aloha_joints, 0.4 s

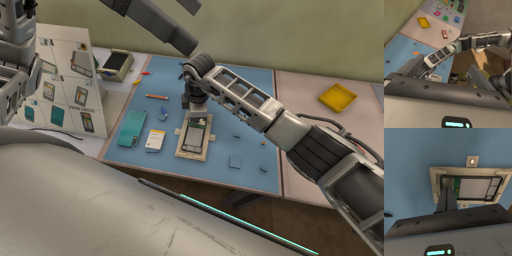R joints 53 -12 -74 64 -134 93 135, 395 127 26, 1 1 -100, -91 -42 -2, 1. L joints 47 49 -9 135 -73 88 6, 316 116 381, 18 -78 -60, -94 -31 12, 110. Torso joints 456. Base. Head 22 60. Camera 98 23 503, 47 19 -86, 38 -93 0
[0.820, 0.847, -0.152, 2.356, -1.282, 1.534, 0.105, 1.00, 0.918, -0.217, -1.283, 1.120, -2.335, 1.615, 2.358, 0.01, 0.456, 0.000, 0.000, 0.000, 0.384, 1.047]

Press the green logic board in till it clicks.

[0.833, 0.845, -0.155, 2.352, -1.278, 1.538, 0.110, 1.00, 0.921, -0.218, -1.285, 1.117, -2.326, 1.630, 2.364, 0.00, 0.455, 0.000, 0.000, 0.000, 0.382, 1.046]
